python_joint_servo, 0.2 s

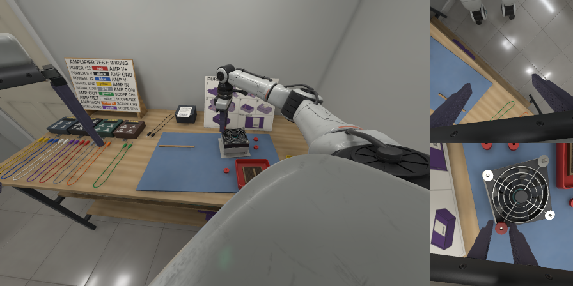R joints 68 61 -60 64 76 -95 -26, 506 -523 106, 0 0 -100, -44 90 0, 35. L joints 125 11 -98 77 124 -97 66, 441 15 363, 0 0 -100, 0 100 0, 128. Torso joints 394. Base. Head -47 43. Camera 127 -60 549, 50 -53 -68, -73 -69 0
right.servo_j([1.179, 1.066, -1.041, 1.123, 1.329, -1.650, -0.459])
right.gripper.move(0.035)
left.servo_j([2.190, 0.185, -1.717, 1.340, 2.167, -1.688, 1.147])
left.gripper.move(0.128)
torso.move(0.394)
base.move(0.000, 0.000, 0.000)
head.move(-0.812, 0.749)

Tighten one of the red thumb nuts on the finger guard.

right.servo_j([1.181, 1.068, -1.047, 1.127, 1.330, -1.647, -0.937])
